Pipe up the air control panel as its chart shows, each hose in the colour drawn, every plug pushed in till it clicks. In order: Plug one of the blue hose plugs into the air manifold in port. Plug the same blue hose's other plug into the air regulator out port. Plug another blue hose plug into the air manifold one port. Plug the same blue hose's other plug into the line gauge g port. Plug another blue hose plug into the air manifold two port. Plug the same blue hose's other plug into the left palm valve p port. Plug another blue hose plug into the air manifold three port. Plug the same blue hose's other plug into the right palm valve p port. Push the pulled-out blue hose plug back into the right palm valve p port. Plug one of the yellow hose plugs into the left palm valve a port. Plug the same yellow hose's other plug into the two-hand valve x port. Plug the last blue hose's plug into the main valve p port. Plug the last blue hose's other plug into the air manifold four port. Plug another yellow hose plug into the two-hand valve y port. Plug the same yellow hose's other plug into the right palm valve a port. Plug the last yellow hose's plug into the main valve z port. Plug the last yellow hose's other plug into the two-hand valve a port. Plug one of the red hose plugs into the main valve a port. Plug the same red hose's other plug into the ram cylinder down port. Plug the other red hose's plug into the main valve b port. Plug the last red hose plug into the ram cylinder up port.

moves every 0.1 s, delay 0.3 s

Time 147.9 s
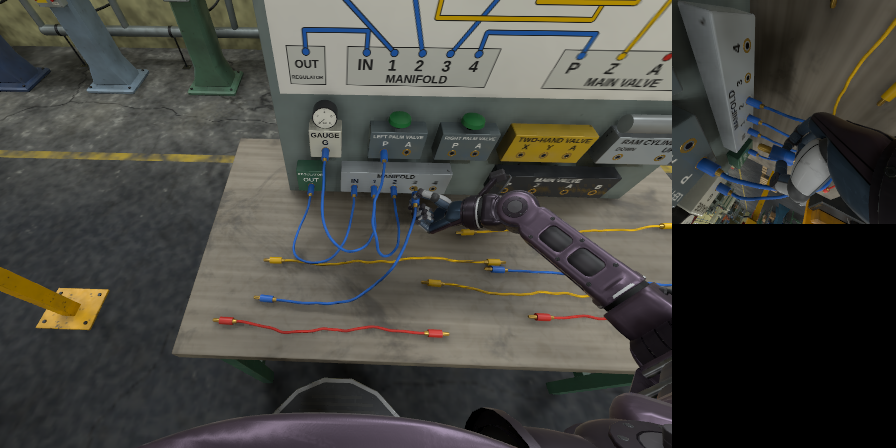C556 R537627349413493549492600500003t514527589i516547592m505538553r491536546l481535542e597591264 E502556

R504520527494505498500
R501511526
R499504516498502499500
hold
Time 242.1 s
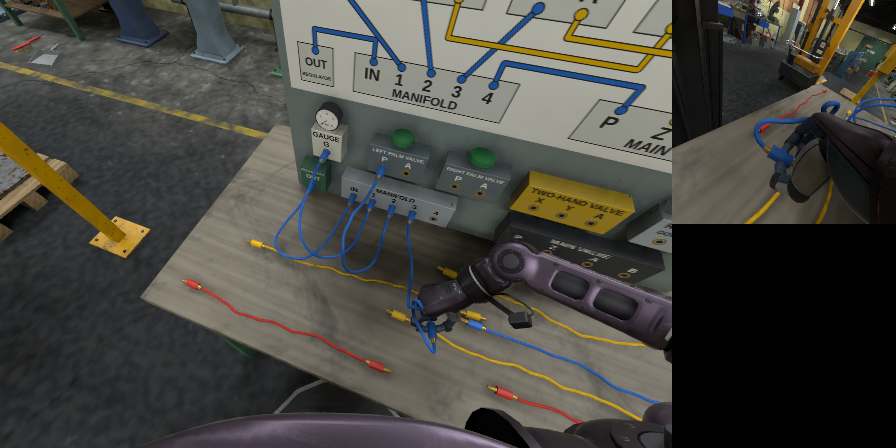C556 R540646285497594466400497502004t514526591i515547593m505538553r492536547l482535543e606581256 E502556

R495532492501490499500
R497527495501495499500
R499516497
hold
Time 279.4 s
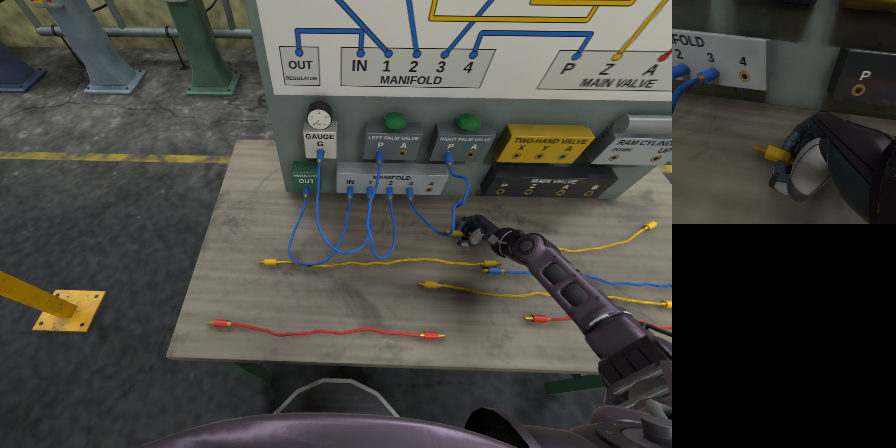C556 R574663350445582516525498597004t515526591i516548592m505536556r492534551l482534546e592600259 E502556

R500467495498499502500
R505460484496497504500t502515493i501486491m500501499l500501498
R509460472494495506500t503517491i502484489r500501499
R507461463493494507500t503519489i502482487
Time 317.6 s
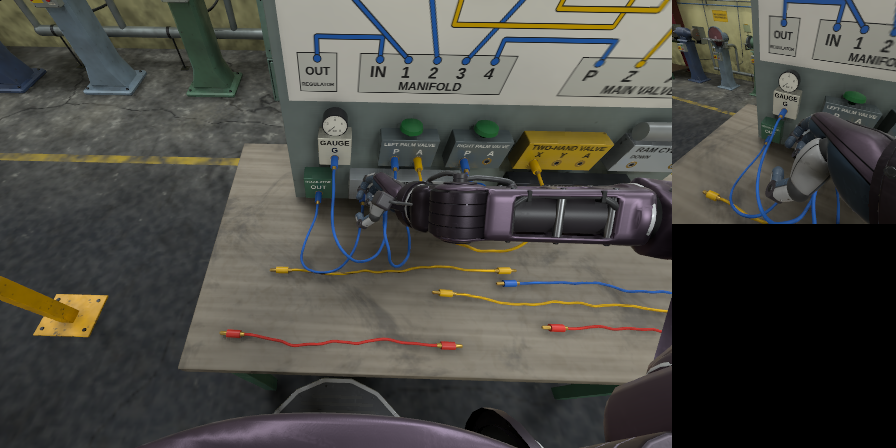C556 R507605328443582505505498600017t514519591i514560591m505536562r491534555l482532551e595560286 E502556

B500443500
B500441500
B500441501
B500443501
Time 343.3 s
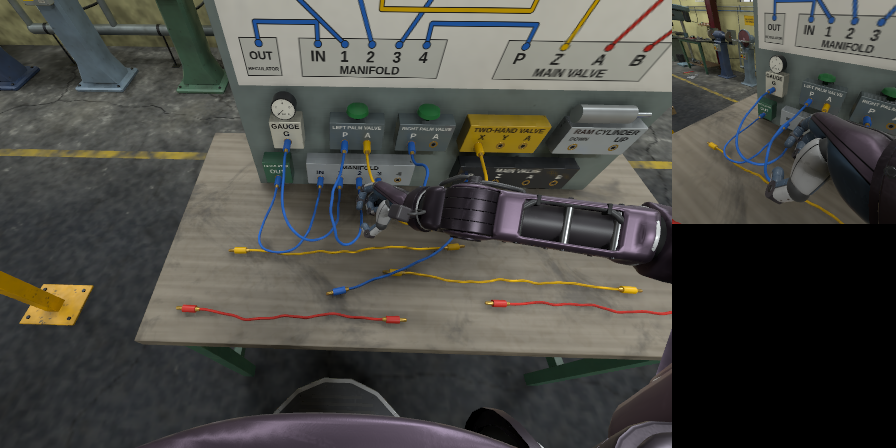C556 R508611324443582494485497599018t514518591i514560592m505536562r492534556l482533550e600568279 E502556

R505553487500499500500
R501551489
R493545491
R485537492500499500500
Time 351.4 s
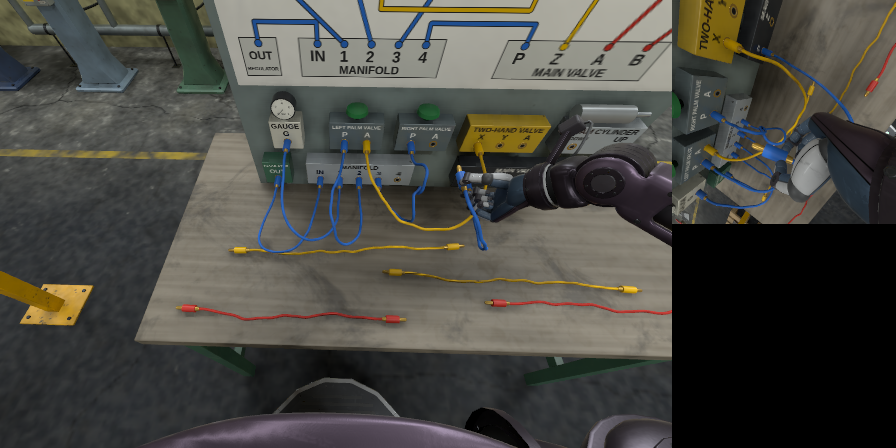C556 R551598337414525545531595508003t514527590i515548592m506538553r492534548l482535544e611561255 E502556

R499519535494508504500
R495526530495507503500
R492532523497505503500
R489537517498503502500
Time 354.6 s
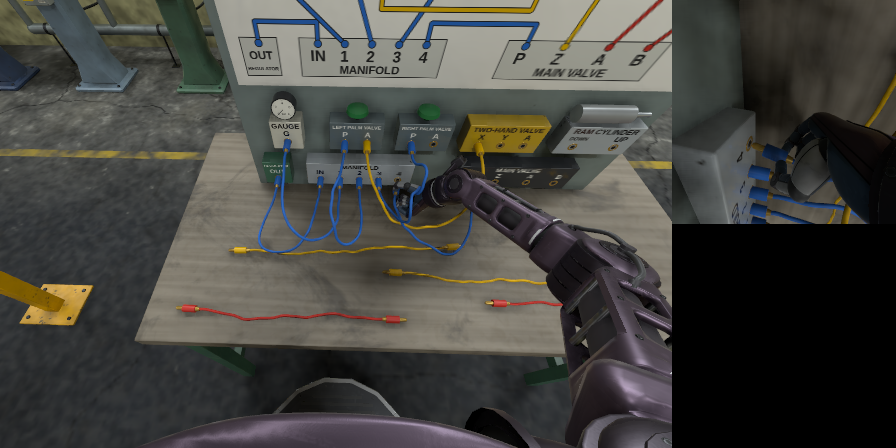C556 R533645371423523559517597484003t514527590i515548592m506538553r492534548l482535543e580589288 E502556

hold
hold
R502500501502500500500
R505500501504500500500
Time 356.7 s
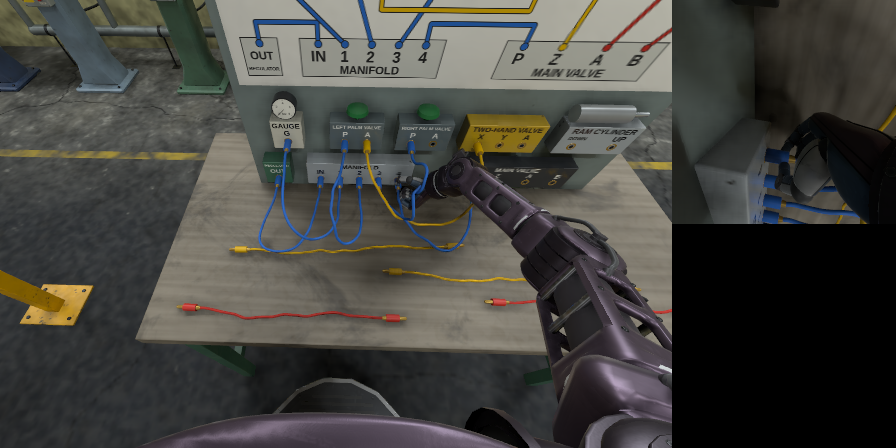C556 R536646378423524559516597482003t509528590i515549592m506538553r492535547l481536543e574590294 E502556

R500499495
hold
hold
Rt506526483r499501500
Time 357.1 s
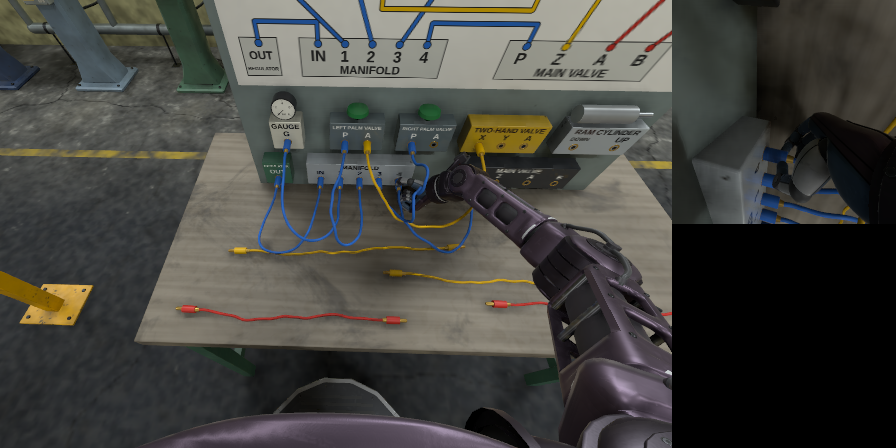C557 R535646375422521559516598487003t512527591i515548592m506538553r492535547l482536542e577591289 E502556

Rt505519488i504483487m500500502r500500501l500499502
Rt503505496i501498496m500499506r500499503
Rt502493499i499510499m500499507r500498507l501497505
Rt501491500i498512500m500500505r500499504l500498506
Rt500491500i498512500m500500504r500500503l500499505
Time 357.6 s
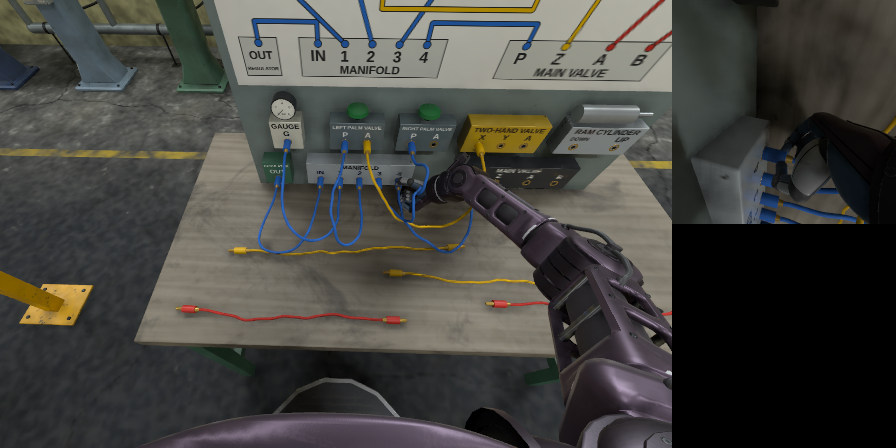C557 R535646375422521559516598488003t513527591i515548592m506537554r492535548l482535543e577591289 E502556

Rt500496500i499505500r500500502l499500504
Ri500501500l500500503
R500498499t500501500i500498500r500500502
R508491492
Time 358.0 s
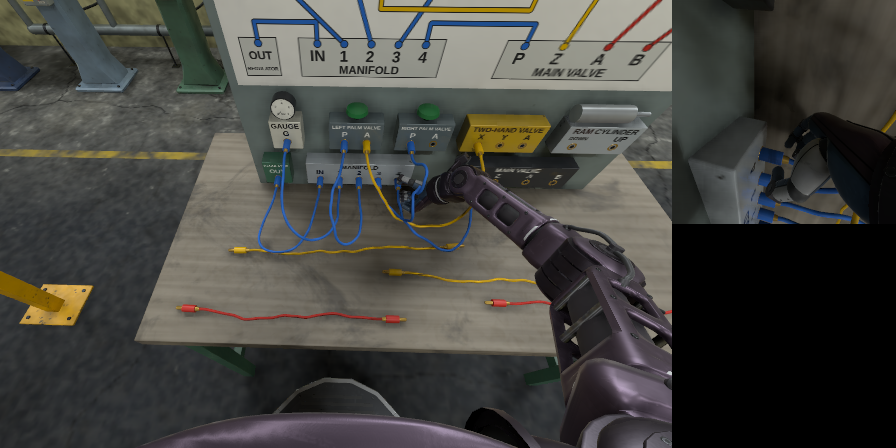C556 R536646375422521559516598488019t514518590i514561591m506537561r492534553l482533549e578591289 E502556

R517482485i500499500
R520471480
R519462480l500500499e535476481
R517454482
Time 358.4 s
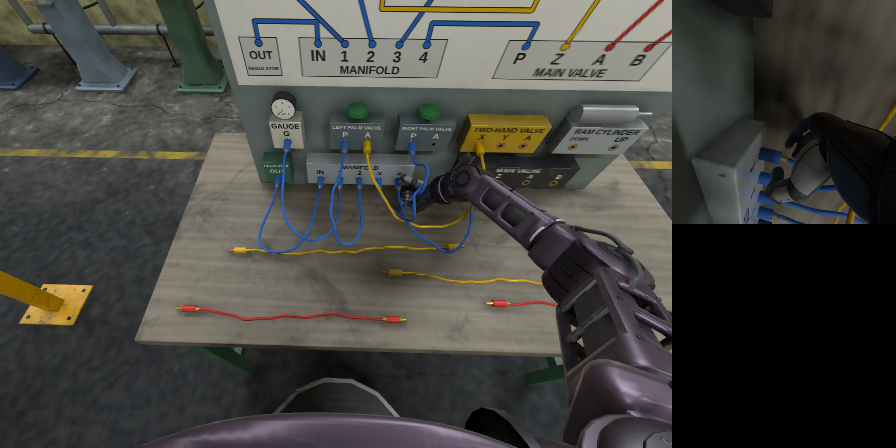C557 R538644373422521559516598487017t514518590i514560591m506536562r492534555l482533552e580590288 E502556

R516450484501499499500
R515450483502498499500l500500499
R515451481503497498500
R513455479503495497500
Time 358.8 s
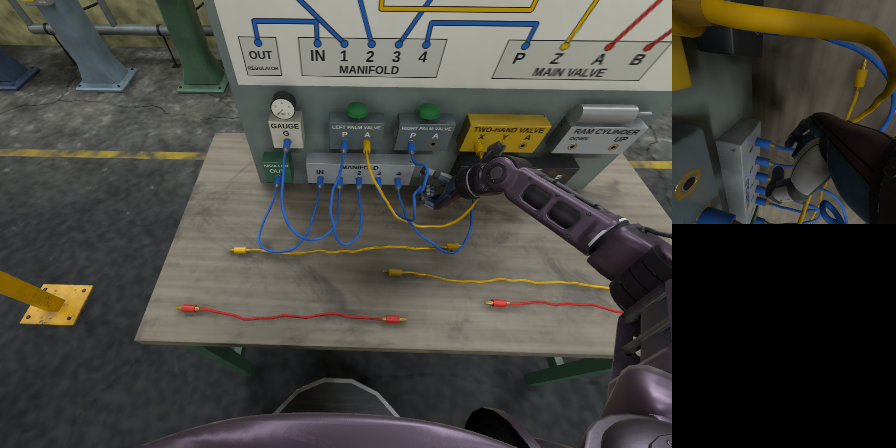C556 R546628366423521560517598488017t514519590i514560591m506536562r492534555l482533551e593582280 E502556

R511458477505493495500
R508464474506492494500
R505470471508491493500
R502479469509489492500
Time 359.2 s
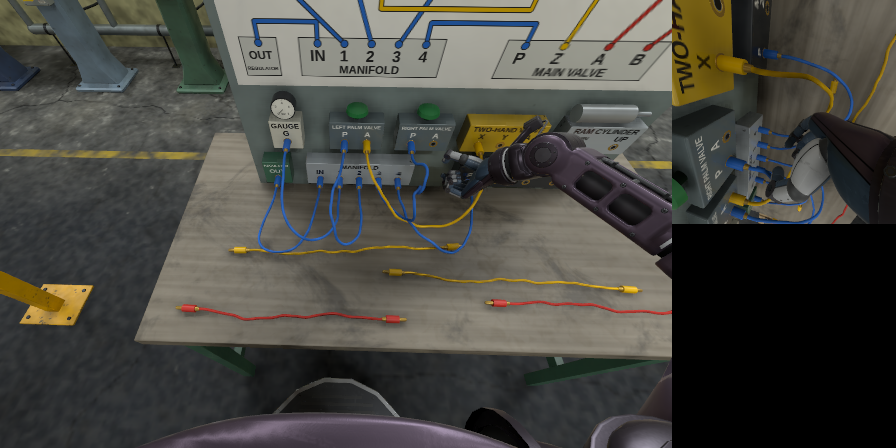C556 R552610358421522557521597492017t514519590i514560591m506536562r492534555l482533550e602572273 E502556

R499486469510487490500
R497493470510487490500
R495497470511487489500
R494501470511486489500
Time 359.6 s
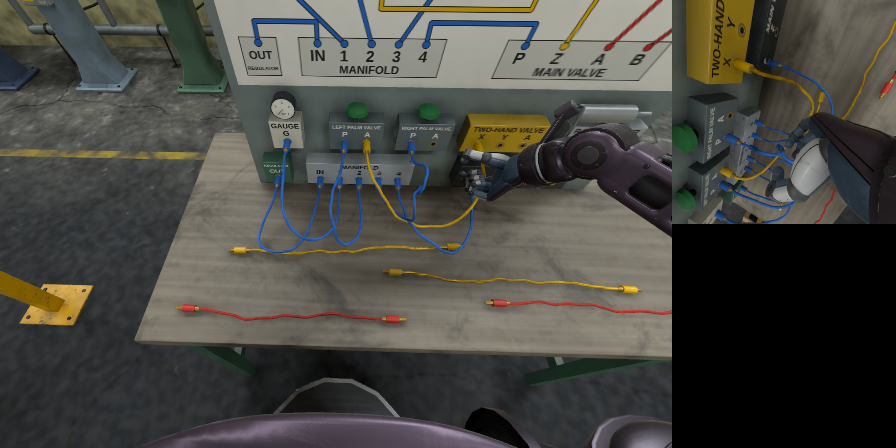C556 R554600347416525549532595506017t514519590i514560591m506536562r492534555l482533550e609565263 E502556

R494504471511486489500
R493508473511486489500
R493511476511487489500
R493514478510487489500
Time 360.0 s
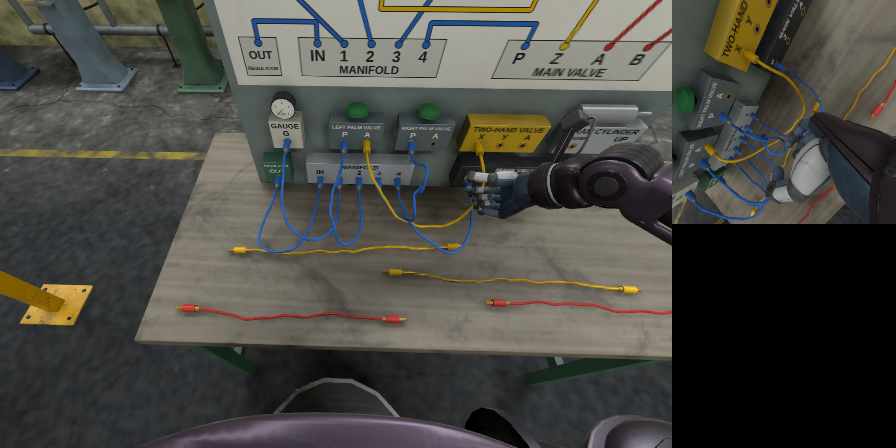C556 R552599334413531538542586527017t514519590i514560591m506536562r492534555l482533550e612560253 E502556

R493516479510486489500
R493518480511486489500
R494520482511487489500
R495523485511487489500
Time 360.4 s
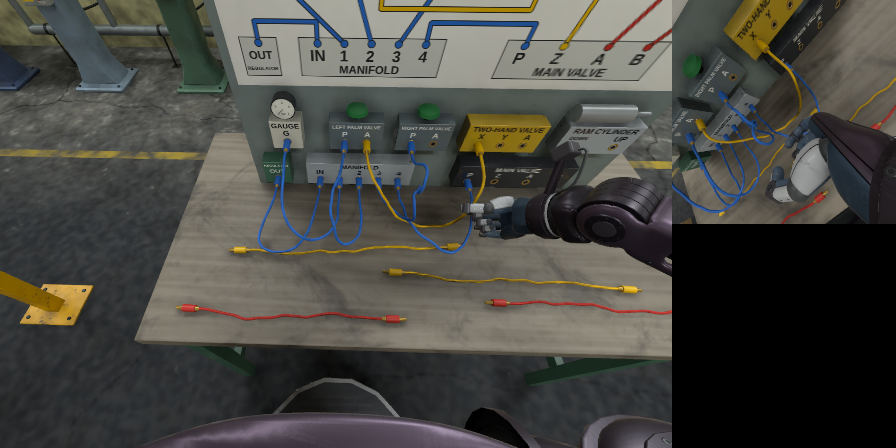C556 R550604325412540527548574547017t514519590i514560591m506536562r492534555l482533550e613558247 E502556

R495525488511487489500
R496526490511487489500
R496527492511487489500
R497528493511487489500
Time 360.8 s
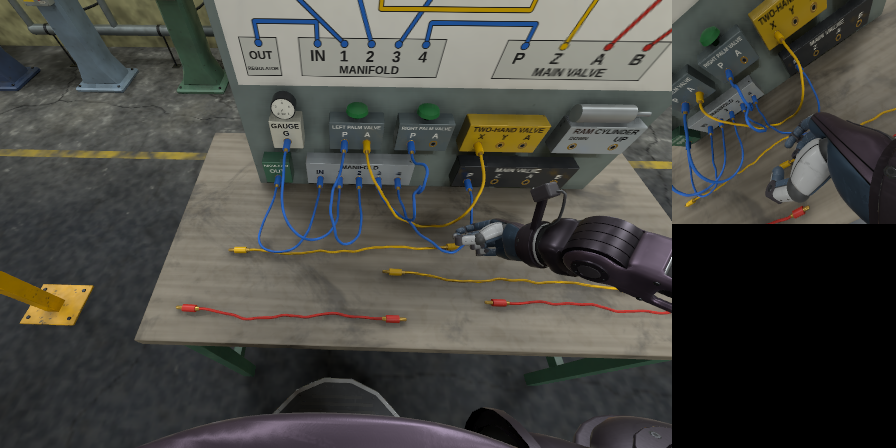C556 R548613318415550517547557567017t514519590i514560591m506536562r492534555l482533550e614557244 E502556

R497528494511487489500
R497528494510487489500
R497529494511487488500
R498528495511487489500
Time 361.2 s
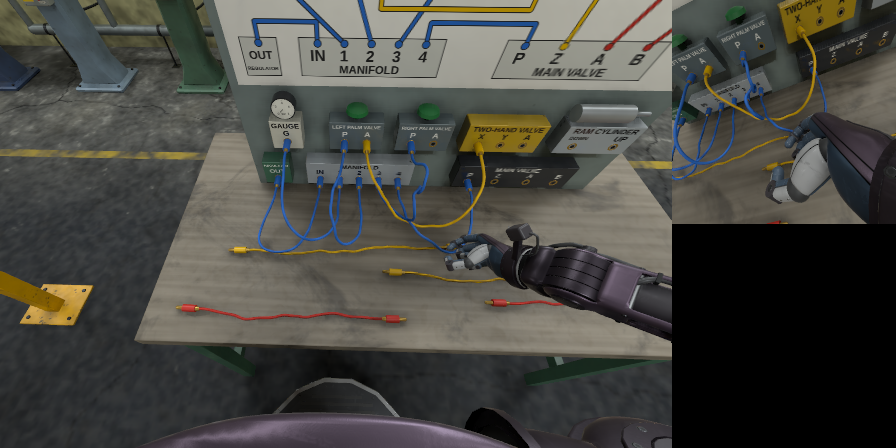C556 R547624314421560511541539582017t514519590i514560591m506536562r492534555l482533550e613561244 E502556

R498528495511487489500
R496529496511487489500e495516506
R494529496511487488500e494519505
R488530498511487488500
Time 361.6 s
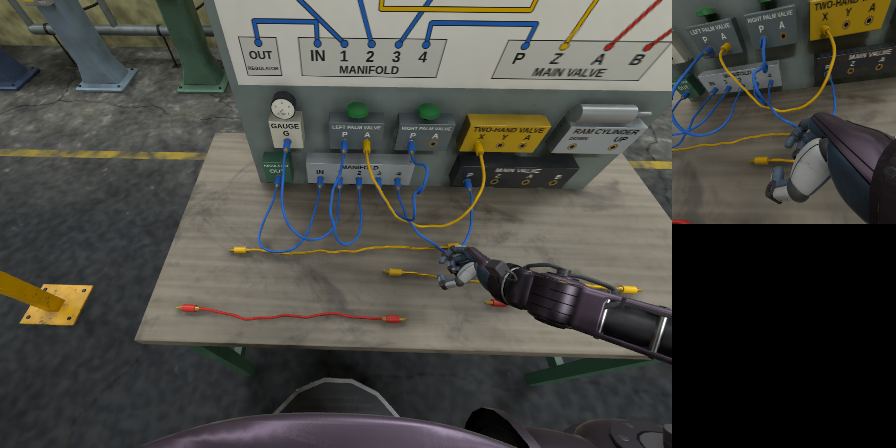C556 R547636312429570507529520594017t514519590i514560591m506536562r492534555l482533550e612567246 E502556

R483530499510488489500
R485519500507492493500
R493507500
hold
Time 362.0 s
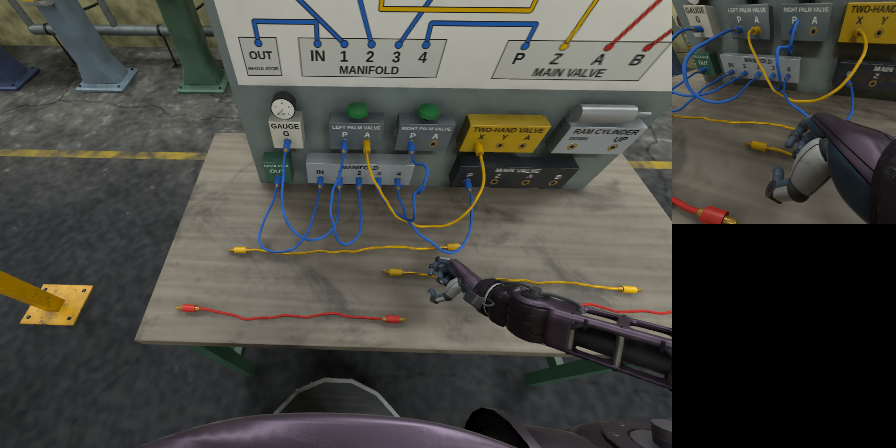C556 R544648311440580506513502599017t514519590i514560591m506536562r492534555l482533550e610575247 E502556

hold
hold
hold
R499500501
hold
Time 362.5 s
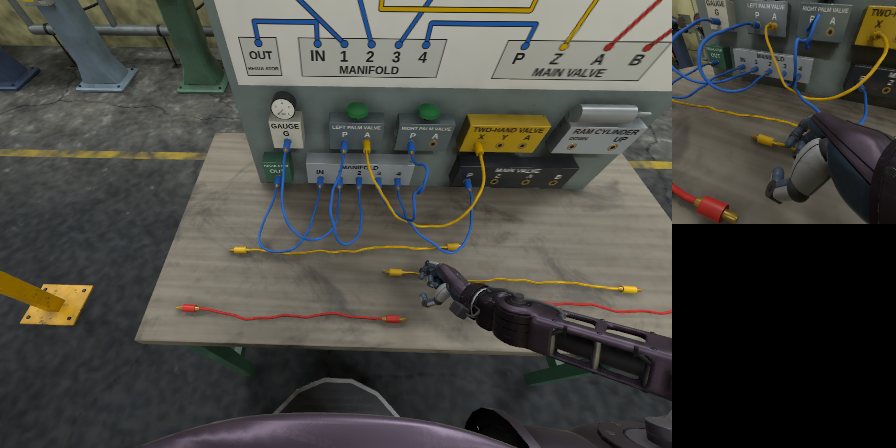C556 R542652311443582507508498600017t514519590i514560591m506536562r492534555l482533550e608580248 E502556

R499500501
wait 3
R496511507500502500500
R493520515500504500500
R492518523500504500500
R493510528
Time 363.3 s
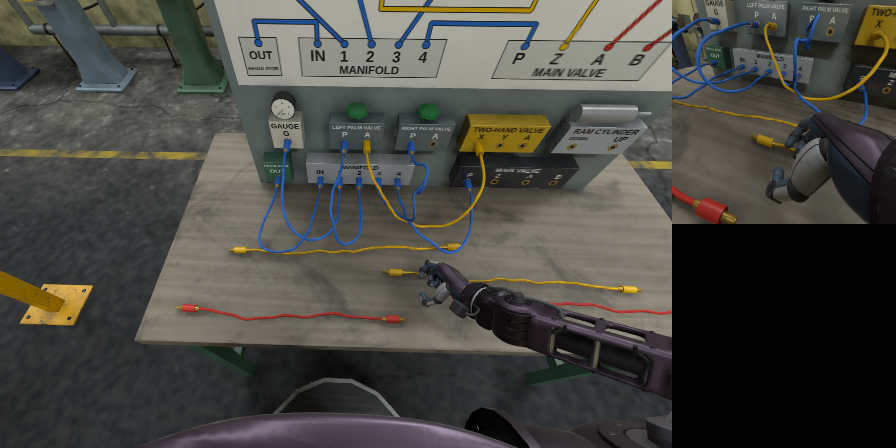C556 R542652311443582507509498600017t514519590i514560591m506536562r492534555l482533550e608580249 E502556

R488506525
R482506519
R479509509
R482511504e488512509
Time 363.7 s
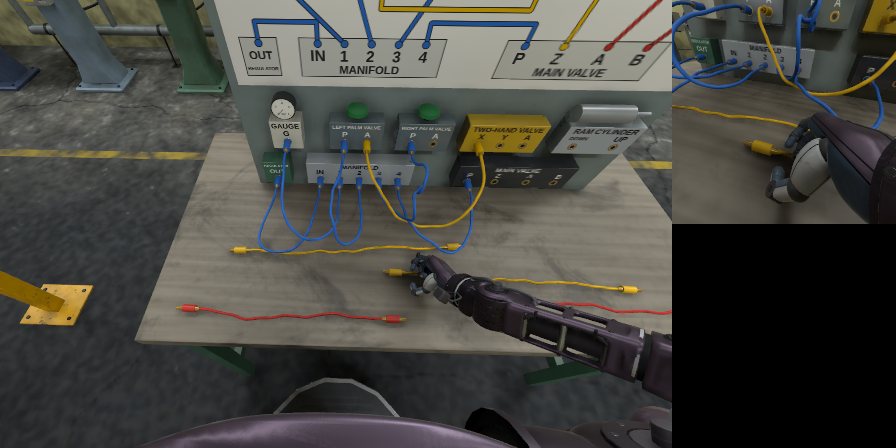C556 R539658320443582509513498599017t514519590i514560591m506536562r492534555l482533550e603588254 E502556

R489508500
R495503500
hold
Rt501505500i501495500
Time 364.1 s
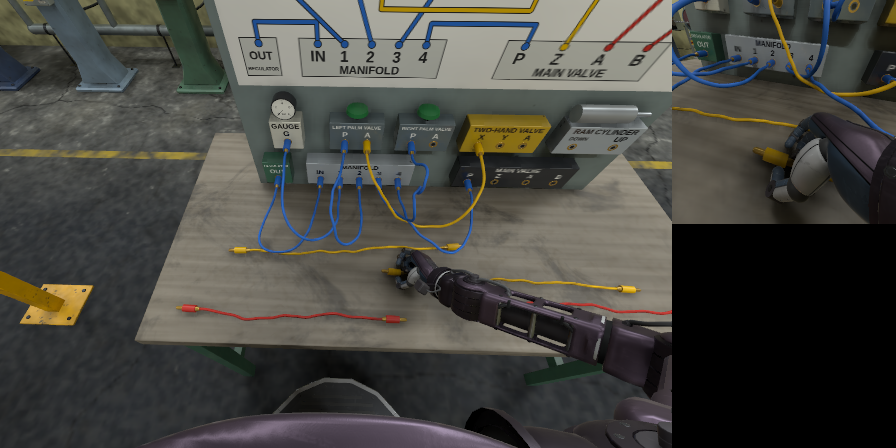C556 R532662324443582509513498599017t514519590i514560591m506536562r492534555l482533550e598593259 E502556

hold
Rt500504500i500495500
Rt500502500i500495500
Ri501495500
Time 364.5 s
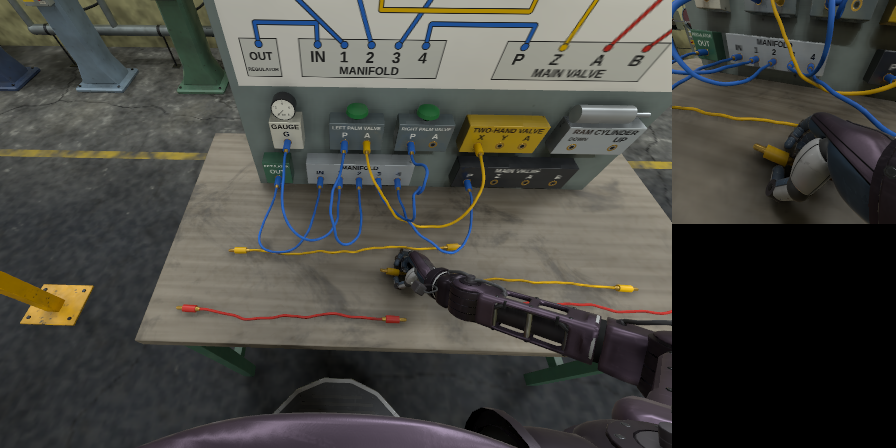C556 R532663324443582509513498599014t514521590i514557591m506536562r492534555l482533550e597594260 E502556

Rt500497500i501495500
Rt499496500i500495500
Ri500495500
Ri501495500
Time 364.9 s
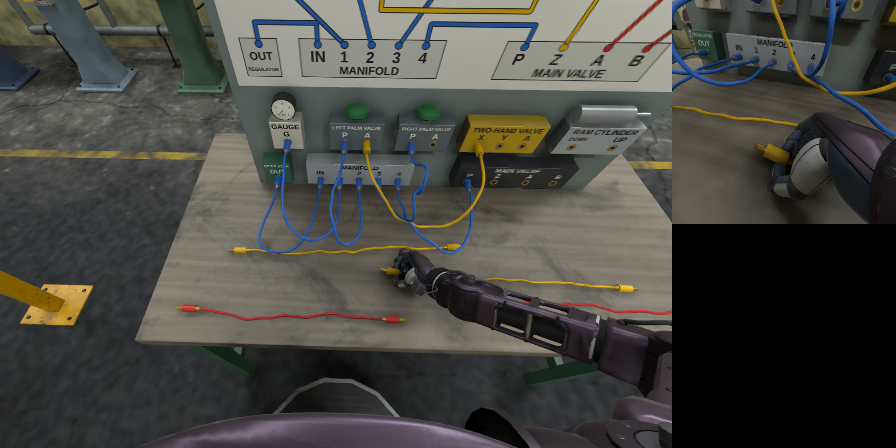C556 R531663324443582509513498599008t515523591i515551591m506536562r492534555l482533550e598594260 E502556

Ri501495500
Rt501506498i501496497
Rt502517494i503488491m500500498r500500498l500500498
Rt503525488i504481484m500500497
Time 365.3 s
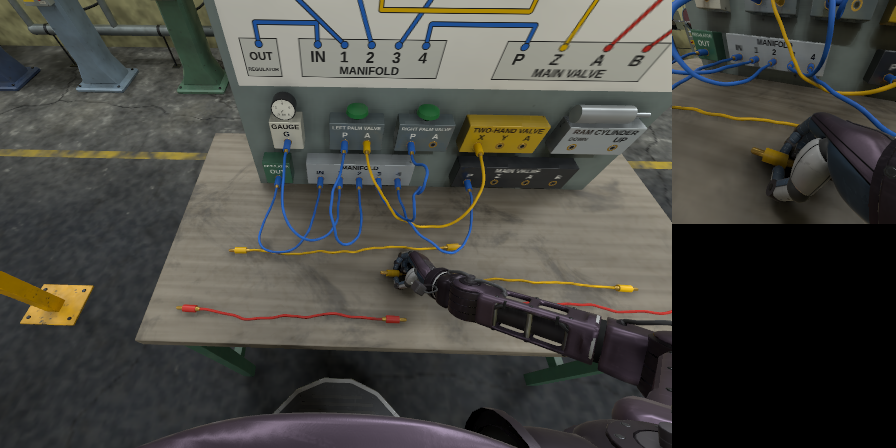C556 R532663324443582509513498599009t514519591i516546592m506536562r492534555l482533550e598594260 E502556

Rt503525486i505478482r500500498l501500498
Rt503525485m500500497r500500498l501501498
Rr500500498
Ri506476480m500500497r500500498l500500498
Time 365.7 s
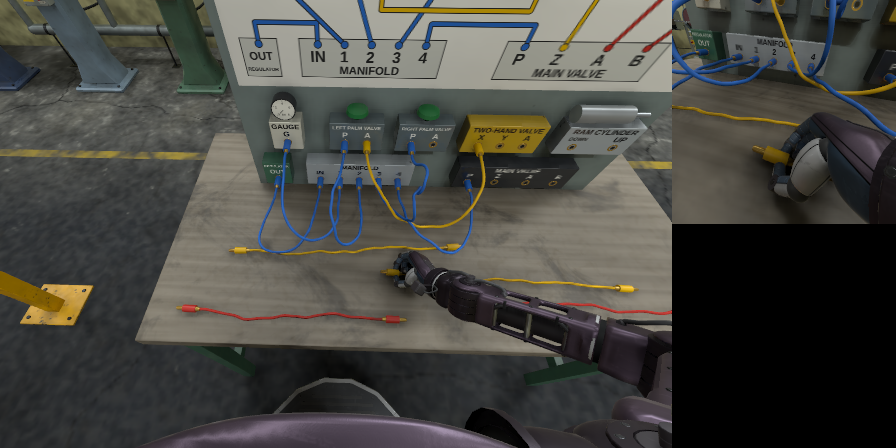C556 R531663324443582509513498599004t514524591i516546591m506537560r492534553l482533548e597594260 E502556

Rt504525484r500500498l500500498
hold
Rt503525483i506475479m500500497r500500498l500500498
R501499500
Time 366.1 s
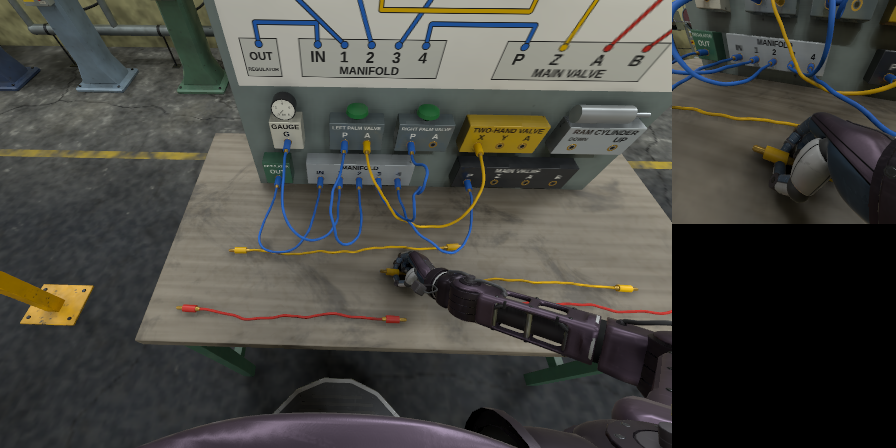C556 R531663324443582509513498599004t514525591i516546592m506537557r492534551l482534546e598594260 E502556

R510497498r500500498l500501498
R518494495
R519492485m500501499r500501499
R512490475
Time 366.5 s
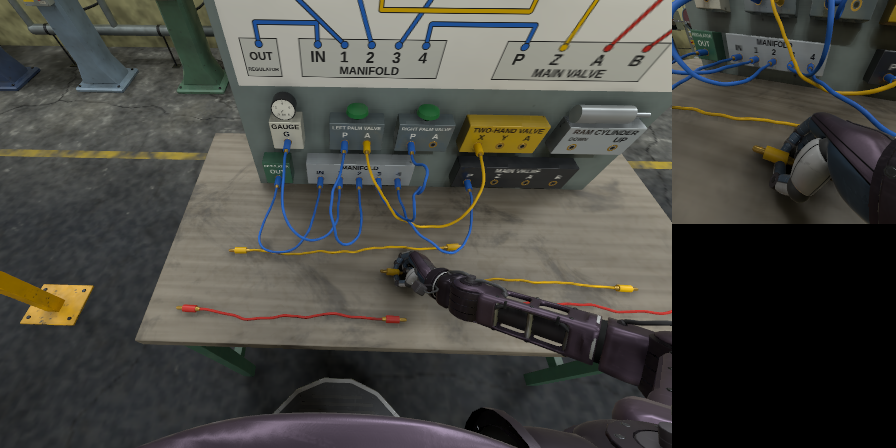C556 R532663324443582509513498599003t514526591i516547592m506537554r492534549l482534544e598594260 E502556

R502482471499500501500
R493474474498499503500r499501499
R485466480496497505500
R481461486494496507500
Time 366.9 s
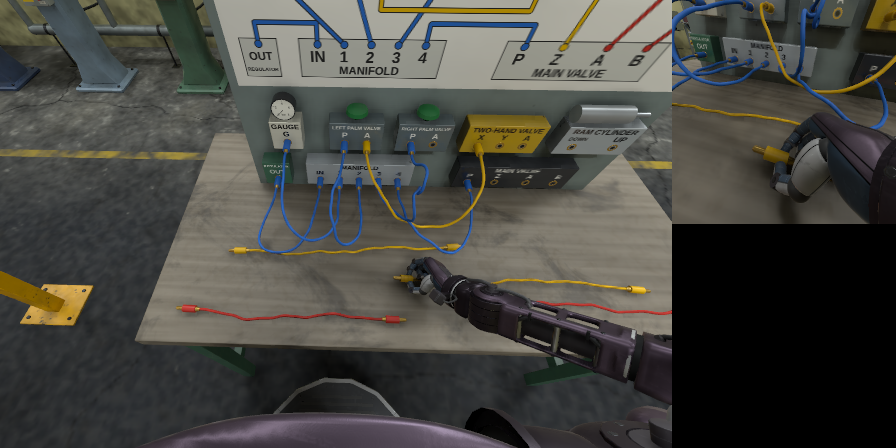C556 R538659317443582509513498599004t514526591i516547592m506538553r492535548l482535543e602589254 E502556

R478457492493495509500
R475454497492494510500
R473451501491493511500
R472450504490493512500e502475522
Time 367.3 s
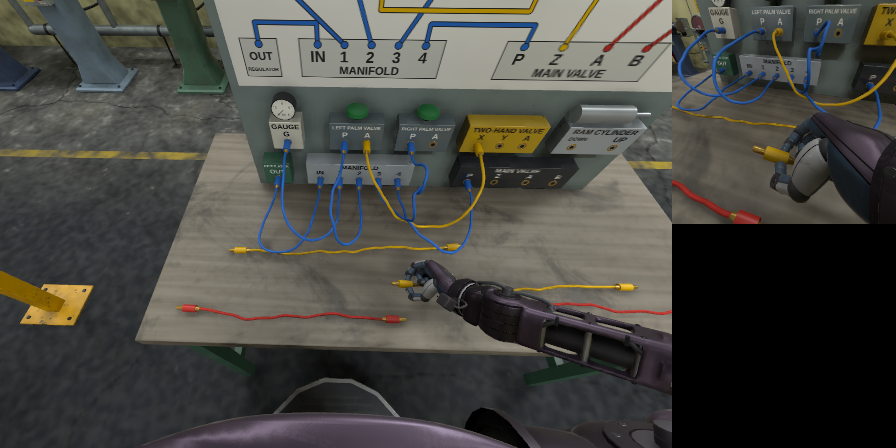C556 R533645310437578503509504599004t513526591i516547593m506538553r491536547l482535543e607581251 E502556

R471449505490493512500
R471449506490493513500
R471450506490493513500
R471450506490493513500
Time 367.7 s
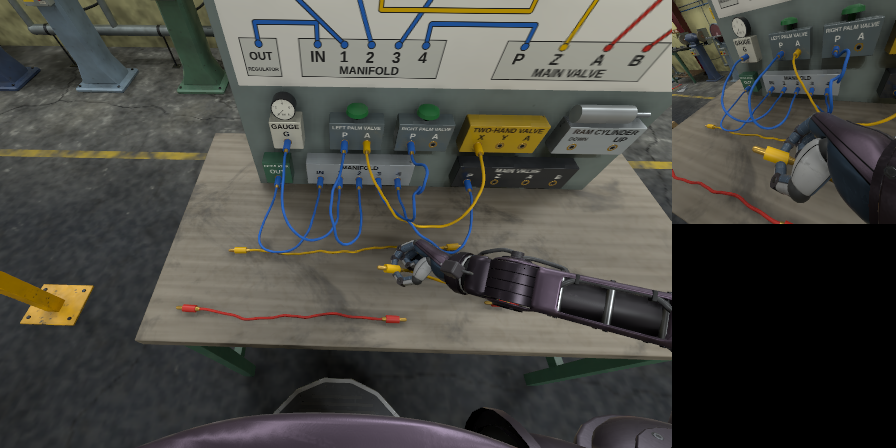C556 R522625310426567488499517598004t513526591i516547593m506538553r491536547l482535543e609572257 E502556

R471450505490493513500
R471449505489493513500
R473449505489493513500
R473448505489493513500e489488522
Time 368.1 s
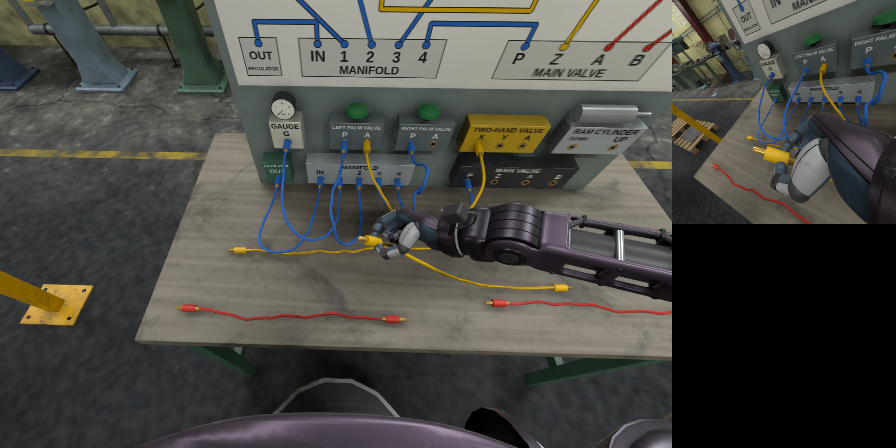C556 R511605312418551472486529595004t513526591i516547593m506538553r491536547l482535543e607564267 E502556

R474449504490493513500e488491521
R475449504490493513500
R476448504490493513500
R477448503490493513500
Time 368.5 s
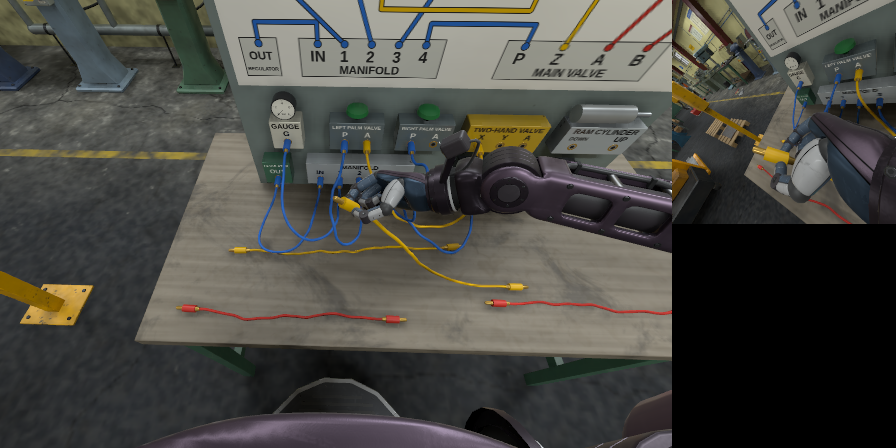C556 R500584313414531458471539588004t513526591i516547593m506538553r491536547l482535543e603559276 E502556

R477447503489493513500
R477447503489493513500
R477447504490493513500
R477448504490493513500e476495523
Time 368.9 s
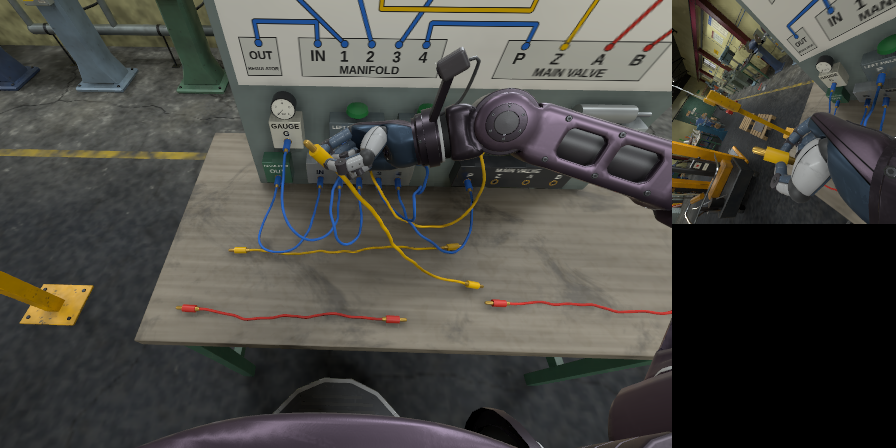C556 R491562315416509447456544578004t513526591i516547593m506538553r491536547l482535543e597557284 E502556

R477448503490494512500e475494522
R478450502490494512500e473500521
R486467501494496508500e482505513
R494487500
